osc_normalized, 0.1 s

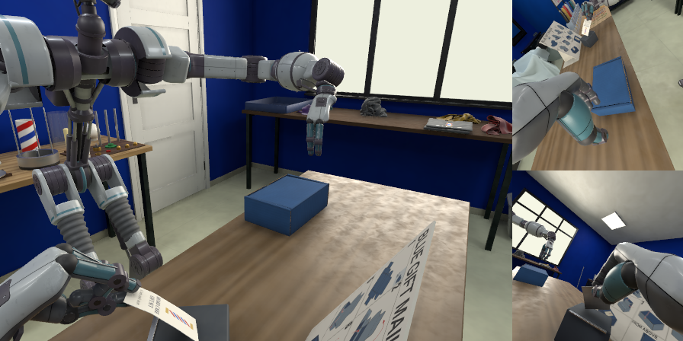R 772 -313 158, 18 84 -51, 25 46 85, 0, tips 21 48 153, 25 64 155, 9 54 84. L 620 466 181, -3 9 -100, -41 91 9, 62, tips 21 -17 153, 30 -99 155, 6 -99 154. Base. Camera 1141 -483 461, -60 73 -33, 77 64 1

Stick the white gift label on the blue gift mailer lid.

[0.000, 0.000, 0.000, 0.000, 0.000, 0.000, 1.00, 0.000, 0.000, 0.000, 0.000, 0.000, 0.000, 0.000, 0.000, 0.000, 0.000, 0.000, 0.000, 0.000, 0.000, 0.000, -0.04, 0.000, 0.000, 0.000, 0.000, 0.000, 0.000, 0.000, 0.000, 0.000, 0.000, 0.000, 0.000]
